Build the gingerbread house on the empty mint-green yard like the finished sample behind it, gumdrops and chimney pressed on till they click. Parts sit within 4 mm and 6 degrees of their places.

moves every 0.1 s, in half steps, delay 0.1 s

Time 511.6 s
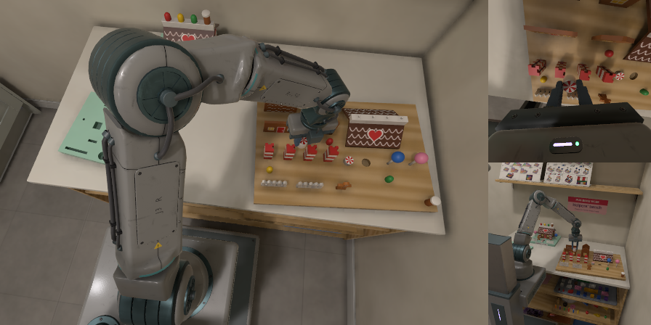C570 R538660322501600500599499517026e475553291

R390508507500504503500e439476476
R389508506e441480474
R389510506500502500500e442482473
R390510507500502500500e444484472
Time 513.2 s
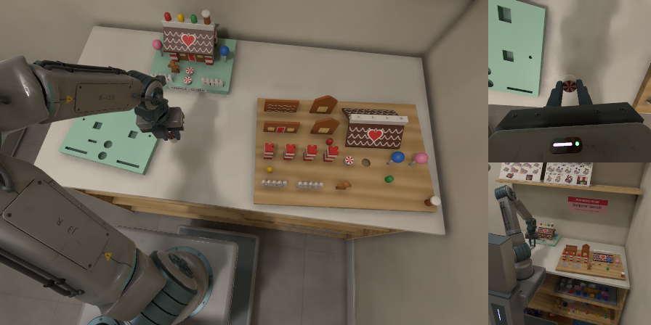C570 R443668328500600500600500507026e427546270

R389508506500504500500
R389508506500504500500
R389510506
R390512507501502502500e446530486
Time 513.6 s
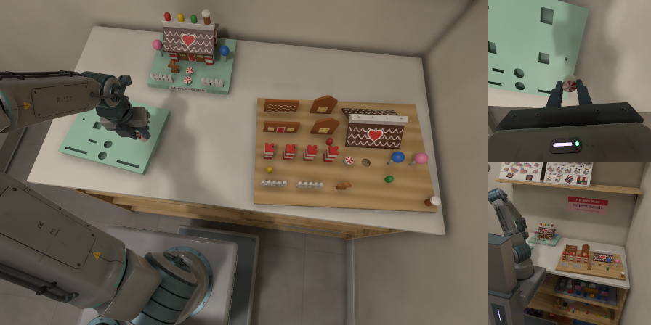C570 R420670329500600500600500505026e416551266

R392514506501504502500e444534487
R395518506e448536492
R405522506e454538495
R427526505501502502500
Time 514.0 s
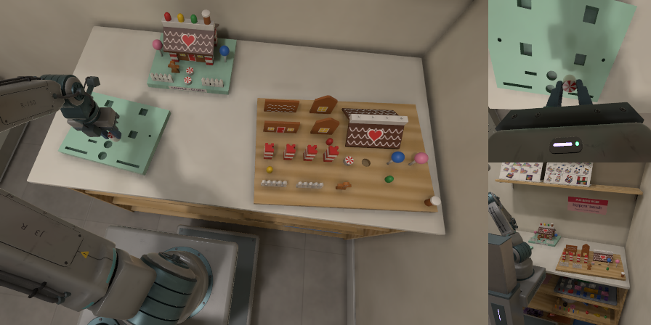C570 R397674331500600500600500503026e404558264

R452528502
R477522501
R494516500
R501508502
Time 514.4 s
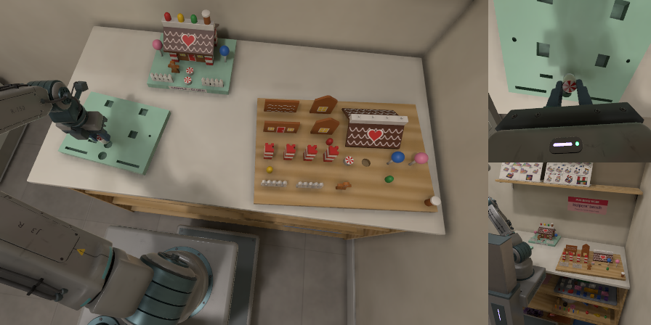C570 R388679331500600501600500502026e398564264

hold
hold
R500500500
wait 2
R499510493497500500500
R498516489
